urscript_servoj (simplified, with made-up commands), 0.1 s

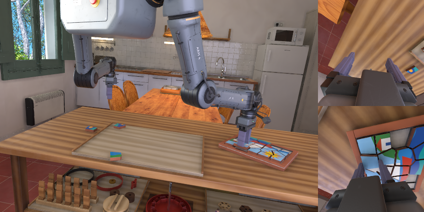R joints 16 4 11 71 -9 -88 -90, 518 -335 50, 0 0 -100, 100 -5 0, 44. L joints 5 4 35 97 3 -104 -72, 389 495 133, 0 0 -100, -57 -82 0, 94. Torso joints 596. Base. Camera -488 -644 423, 75 62 -23, 65 -76 7
right: servoj([0.2859, 0.0629, 0.1965, 1.2405, -0.1580, -1.5366, -1.5656])
right: rq_move(136)
left: servoj([0.0926, 0.0735, 0.6030, 1.6934, 0.0440, -1.8140, -1.2509])
left: rq_move(0)
set_torso([0.596])
set_base([0.000, 0.000, 0.0000])

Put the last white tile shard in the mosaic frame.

right: servoj([0.2879, 0.0649, 0.1940, 1.2236, -0.1577, -1.5211, -1.5642])
right: rq_move(146)
